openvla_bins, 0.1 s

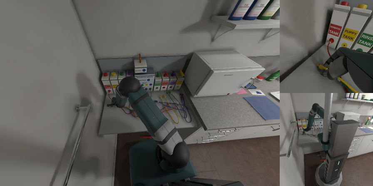R -282 120 943, -47 61 64, -16 -77 62, 3, tips 15 34 124, 16 60 125, 7 44 66. Base. Head -10 49. Camera 1661, 0 -65 -76

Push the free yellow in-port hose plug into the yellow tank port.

128 128 128 128 128 128 0 128 131 127 128 125 127 128 128 127 128 128 128 128 128
